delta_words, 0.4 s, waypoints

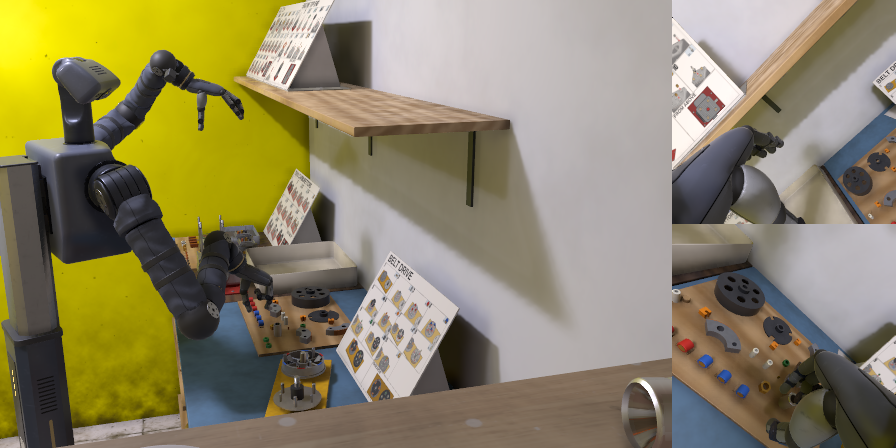R -223 722 1851, 0 100 0, 93 0 36, 20, tips 15 22 125, 15 71 125, 6 43 74, -10 40 66, -22 39 59. L -332 235 2053, 23 97 10, -96 24 -12, 96, tips 15 12 123, 21 -106 124, 4 -106 125, -13 -107 122, -28 -104 102. Camera 1609, 0 26 97, 100 1 0

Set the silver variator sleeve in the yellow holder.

R right 53 up 14 away 14 ccw 1 open 1t500500500i500500500m500500499r500500500l500500500 L right 0
